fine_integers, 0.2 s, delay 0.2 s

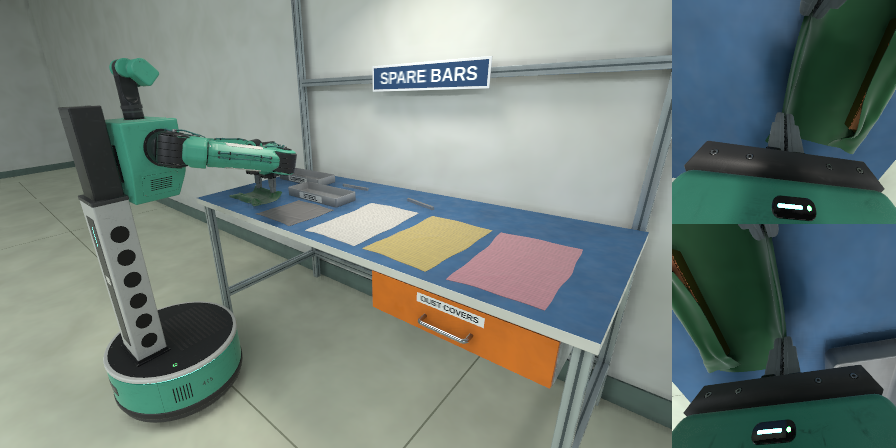R 606 -77 839, 0 1 -100, 100 -3 0, 2. L 615 54 840, 0 0 -100, -100 3 0, 2. Base. Camera -477 -1567 1332, 67 65 -36, 68 -73 -5
60629,-7674,83882,-22506,-21849,-89,216,61482,5430,83977,21908,-22479,-56,223,0,0,0

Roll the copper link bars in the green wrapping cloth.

58377,-7661,87349,-22675,-21864,-166,349,58995,5398,87668,22011,-22504,79,440,-8,11,0
